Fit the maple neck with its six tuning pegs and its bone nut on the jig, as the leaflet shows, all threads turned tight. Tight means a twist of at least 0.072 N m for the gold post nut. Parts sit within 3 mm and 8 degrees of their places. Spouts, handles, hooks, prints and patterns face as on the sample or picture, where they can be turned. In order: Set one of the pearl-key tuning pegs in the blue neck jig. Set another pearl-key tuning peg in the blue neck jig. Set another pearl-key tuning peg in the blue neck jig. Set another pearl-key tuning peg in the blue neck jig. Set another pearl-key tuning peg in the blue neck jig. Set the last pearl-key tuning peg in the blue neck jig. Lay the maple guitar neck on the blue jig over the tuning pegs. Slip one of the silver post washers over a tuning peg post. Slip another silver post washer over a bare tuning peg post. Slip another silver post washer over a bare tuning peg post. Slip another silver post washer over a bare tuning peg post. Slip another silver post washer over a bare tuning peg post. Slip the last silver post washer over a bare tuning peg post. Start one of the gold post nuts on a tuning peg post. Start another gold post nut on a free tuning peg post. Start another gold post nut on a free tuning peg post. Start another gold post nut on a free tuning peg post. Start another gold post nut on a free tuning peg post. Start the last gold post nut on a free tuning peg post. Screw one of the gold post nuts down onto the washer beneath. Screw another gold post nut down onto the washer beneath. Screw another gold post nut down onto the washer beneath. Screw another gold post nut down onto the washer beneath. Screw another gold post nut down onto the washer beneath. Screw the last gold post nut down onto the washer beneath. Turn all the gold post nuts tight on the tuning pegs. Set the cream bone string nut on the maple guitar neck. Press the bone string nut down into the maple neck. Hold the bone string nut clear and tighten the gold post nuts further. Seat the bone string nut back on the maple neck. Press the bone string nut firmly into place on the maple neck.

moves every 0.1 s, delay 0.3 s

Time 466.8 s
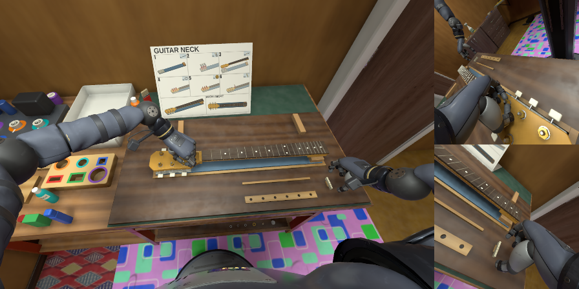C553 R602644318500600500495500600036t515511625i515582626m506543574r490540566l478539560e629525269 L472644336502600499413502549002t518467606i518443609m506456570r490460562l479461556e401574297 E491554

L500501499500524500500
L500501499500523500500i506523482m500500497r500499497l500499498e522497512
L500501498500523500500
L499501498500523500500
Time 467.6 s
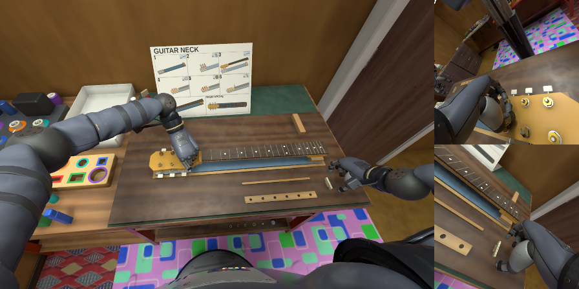C553 R602645318500600500495500600036t515511625i515582626m506543574r490540566l478539560e629526269 L472644336502600498456503590002t521466607i518443609m507456564r490459557l479459552e416573304 E491554

hold
hold
Lt499483490i504517488
Lt499495497i501506497r500501500
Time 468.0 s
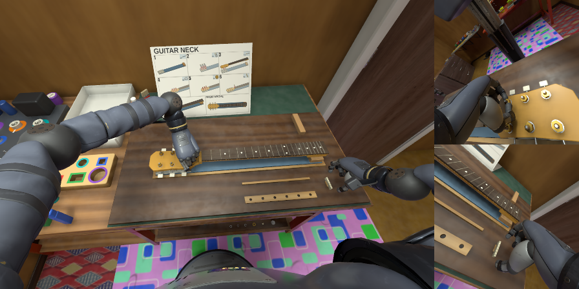C553 R602645318500600500495500600036t515511625i515582626m506543574r490540566l478539560e629526269 L472644336501600497462503592002t521466607i518443609m507455563r490457556l478458551e418573305 E491554

Lt500501500i500499500
Lt500502500i500498500
Lt500504500i499496500
Lt500505501i499495499m500500501r500500501l500501501
L500501500t498506500i499494499m500501505r500500503l500502504
Lt498500500m500500506r500501504l500501503
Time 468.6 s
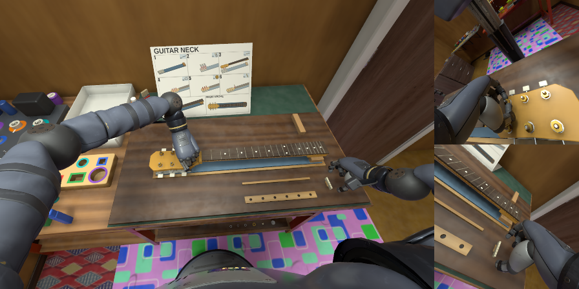C553 R602645318500600500495500600036t515511625i515582626m506543574r490540566l478539560e629526269 L472644336501600497462503592005t521468607i518441609m507455563r490458556l478458550e418573305 E491554

Lt498498499i500498499m500500506r500502507l501501505
Lt498497500m500500506r500500504
L500499500i500501500m500501505r500500503l500500503
L499495500500498500500r500500502l500500502
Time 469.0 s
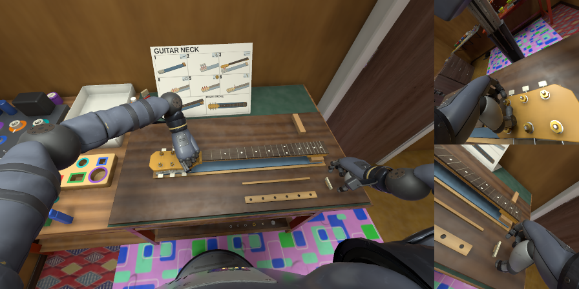C553 R602645318500600500495500600036t515511625i515582626m506543574r490540566l478539560e629526269 L472645335501600497462503592012t519472607i517435608m507456568r490458559l478460554e418573305 E491554

L496493500500494500500r500501503
L488494500500484500500l500500501e476494493
L481498499500475500500l500500501e464497485
L477501498500471499500e460499481
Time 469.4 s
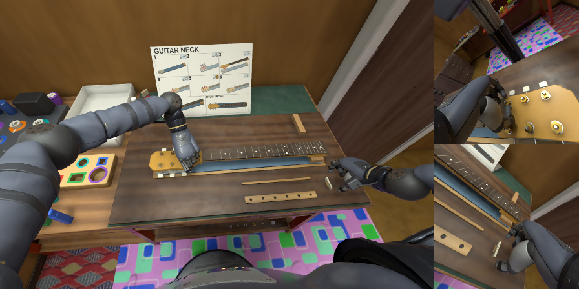C553 R602645318500600500495500600036t515511625i515582626m506543574r490540566l478539560e629526269 L471643335501600498458503591009t517470607i517436608m507457574r490459565l478460558e416573304 E491554

L479503498500473499500l501501501
L486507499500482500500
L495509500500492500500t500495500i501505500
L500507500
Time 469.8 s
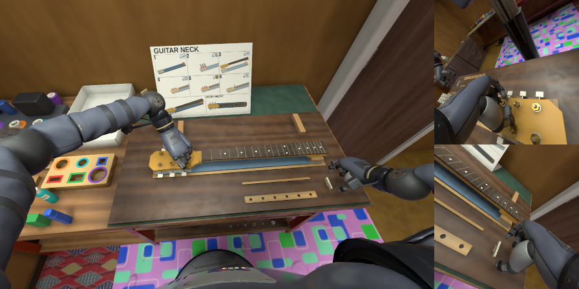C553 R602644318500600500495500600036t515511625i515582626m506543574r490540566l478539560e630525269 L463642335502600498427503568009t517470607i518436608m507457574r490460566l478460559e401571297 E491554

Li501505500
L500502500500501500500t500502500i500505500
Lt500503499i500505500
Lt500501499i500501499
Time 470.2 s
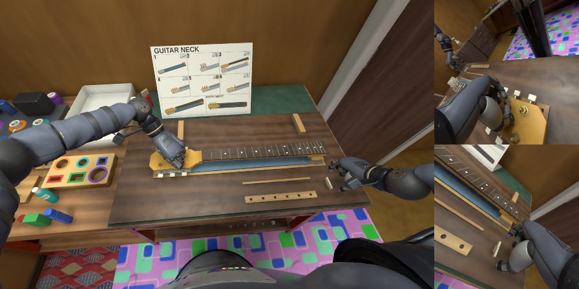C553 R602644318500600500495500600036t515511625i515582626m506543574r490540566l478539560e629525269 L461644335502600498422503563004t517467607i518440608m507457574r490460566l479461559e399573295 E491554

Lt501490495i502508494m500500499r500500498l500500499
Lt502481491i503515489m500500497r500500497l500500497
L500501500500501500500t503478487i505519486
L500501499500505500500i504520486m500500497r500500497l501500497
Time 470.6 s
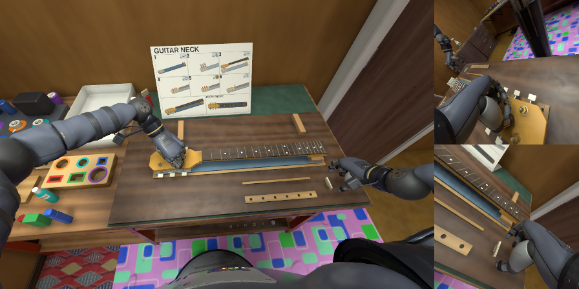C553 R602644318500600500495500600036t515511625i515582626m506543574r490540566l478539560e629525269 L461644335502600498423503563004t517469606i518443608m507457574r490460566l479461559e399573296 E491554

L500501499500511500500t502478486i504521485m500500497r500500497
L500501499500517500500t503478486m500500497l501499498
L500502499500521500500i505522484m500500497r500500497l500499498
L500502499500523500500
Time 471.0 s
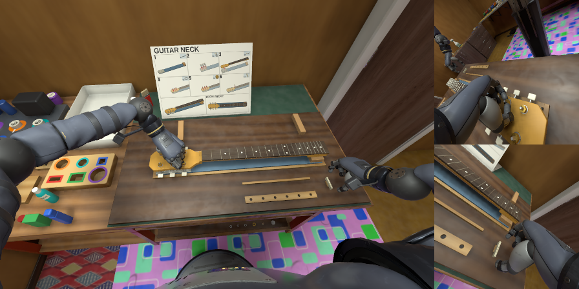C553 R602644318500600500495500600036t515511625i515582626m506543574r490540566l478539560e629525269 L461644335502600498426503567001t518466606i518443608m507456570r490460562l479461556e401573297 E491554

L500502499500522500500t501478485m500500497r500499497l500500498e518497510
L500502499500518500500
L499502499500513500500m500500497l500499498
L499502499500507500500i505522483m500499498r499499499
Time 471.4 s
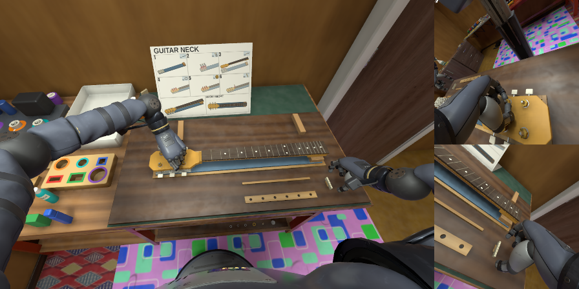C553 R602644318500600500495500600036t515511625i515582626m506543574r490540566l478539560e629525269 L461644335502600498453503588002t520466607i518443609m507456566r491460559l479460553e408572301 E491554

hold
hold
Lt499483490i504517489r500499499
Lt499495497i501506497r501500500
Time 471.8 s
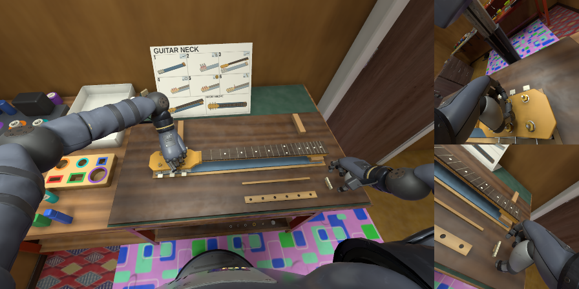C553 R602644318500600500495500600036t515511625i515582626m506543574r490540566l478539560e629525269 L461644335501600498463503593002t521466607i518443609m507456563r490459557l479459551e411572302 E491554

Lt500501500i500499500
Lt500503500i500498500r500501500
Lt500504500i499496500
Lt500505501i499495499m500500501r499500501l500500501
Lt498503500i499494499m500501505r500500503l501502502
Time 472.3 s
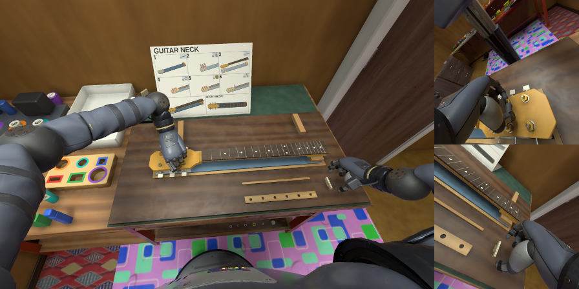C553 R602644318500600500495500600036t515511625i515582626m506543574r490540566l478539560e629525269 L461644335501600498464503593004t521467607i518442609m507455563r491458557l479459551e411572302 E491554

L500501500t497500499i499497499m500500506r500501503l500502505
Li500499500m500500506r500501506l500501504
Lm500500506l500500503
L500499500t499499500r500500504
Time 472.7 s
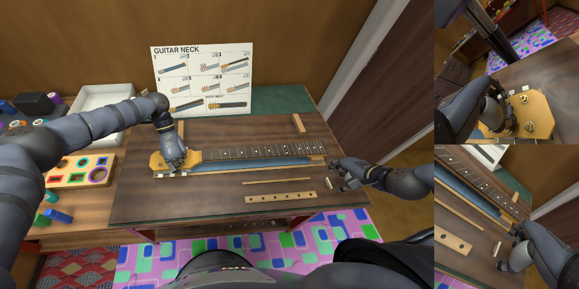C553 R602644318500600500495500600036t515511625i515582626m506543574r490540566l478539560e629525269 L461644335501600498464503593011t519472607i517435608m507456568r490459559l479461554e411572302 E491554

L500493500l500500502
L500487504500499500500m499500501r500500502
L499488515500497500500l500500502
L498493526500495500500m500500501e517494509
